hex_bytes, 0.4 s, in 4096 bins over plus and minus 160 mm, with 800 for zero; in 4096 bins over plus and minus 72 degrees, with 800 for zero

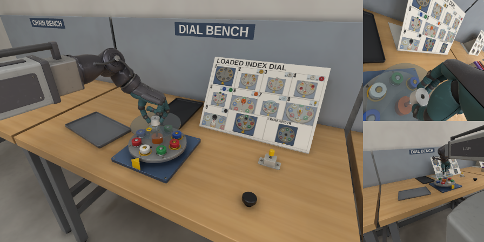R -99 358 648, 0 100 0, 98 0 20, 26, tips 15 26 122, 24 67 123, 6 67 123, -8 29 66, -17 31 59. Base. Camera 494, -1 50 87, 100 3 0

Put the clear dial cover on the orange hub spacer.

7F27FB87E7FF8007E4E0F7FC7EF80480480D809800800800800800800800800800800800800
